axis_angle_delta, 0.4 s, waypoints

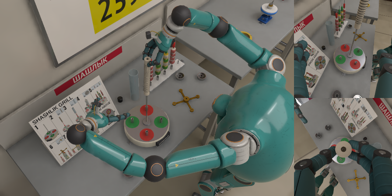R 487 128 544, 37 35 -86, 72 -69 3, 18, tips 0 -18 145, 12 17 146, -12 16 146. L 545 334 407, 6 -88 -47, -100 -7 0, 126, tips 0 75 145, 12 -74 147, -12 -74 147. Base. Camera 91 804 1334, 31 -51 -80, -86 -51 0

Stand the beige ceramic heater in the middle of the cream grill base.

right position: 0.4 -0.1 -15.6; gripper: 0.3; thumb: 0.0 1.9 -0.9; index: 0.0 -1.7 -0.7; middle: 0.0 -1.3 -0.5
left position: 0.0 0.0 0.0
base: 0.0 0.0 0.0
